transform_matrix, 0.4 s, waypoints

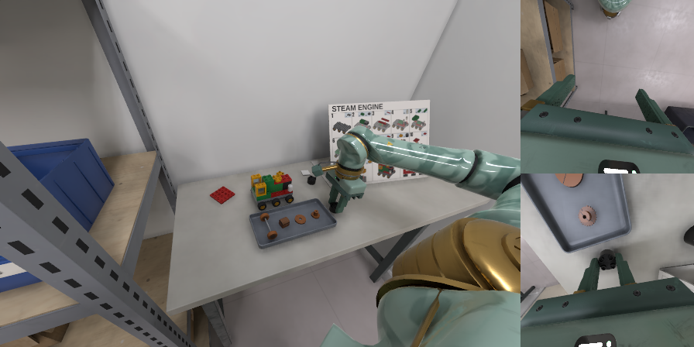R 333 -497 24, -1 0 -100, 87 -49 -1, 30. L 225 463 152, 0 -1 -100, -86 50 0, 110. Base. Head -42 36. Camera 206 -59 428, 60 -54 -59, -67 -74 0
right matrix: 0.489 0.872 -0.010 0.333 0.872 -0.489 0.002 -0.497 -0.003 -0.010 -1.000 0.024; gripper: 0.030
left matrix: -0.503 -0.864 -0.004 0.225 -0.864 0.503 -0.008 0.463 0.009 0.000 -1.000 0.152; gripper: 0.110
base: 0.000 0.000 0.000
head: -0.733 0.627

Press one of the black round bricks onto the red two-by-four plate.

right matrix: 0.559 0.829 -0.010 0.337 0.829 -0.559 0.003 -0.495 -0.003 -0.010 -1.000 0.050; gripper: 0.001
left matrix: -0.503 -0.864 -0.005 0.225 -0.864 0.503 -0.008 0.463 0.009 0.000 -1.000 0.152
head: -0.733 0.626
